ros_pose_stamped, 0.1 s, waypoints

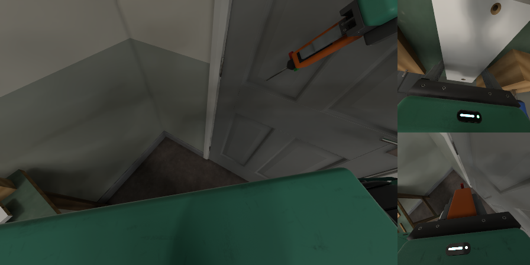R 411 -328 454, 50 24 -83, 28 -95 -11, 42. L 203 759 39, 39 -31 -87, 62 79 0, 90. Base. Head -9 55. Camera 123 -9 601, 56 -9 -82, -15 -99 0
right_pose: {position: {x: 0.4107, y: -0.3281, z: 0.4540}, orientation: {x: -0.950, y: -0.118, z: -0.274, w: 0.092}}
right_gripper: {position: 0.0419}
left_pose: {position: {x: 0.2029, y: 0.7588, z: 0.0395}, orientation: {x: 0.315, y: 0.913, z: -0.086, w: 0.245}}
left_gripper: {position: 0.0897}
base: {forward: 0.0000, left: 0.0000, turn_left: 0.000}
head: {pan: -0.155, tilt: 0.967}

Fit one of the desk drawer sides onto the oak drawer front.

right_pose: {position: {x: 0.4101, y: -0.3287, z: 0.4549}, orientation: {x: -0.950, y: -0.119, z: -0.274, w: 0.091}}
right_gripper: {position: 0.0323}
left_pose: {position: {x: 0.2030, y: 0.7585, z: 0.0558}, orientation: {x: 0.317, y: 0.912, z: -0.086, w: 0.246}}
left_gripper: {position: 0.0797}
base: {forward: 0.0005, left: 0.0005, turn_left: 0.000}
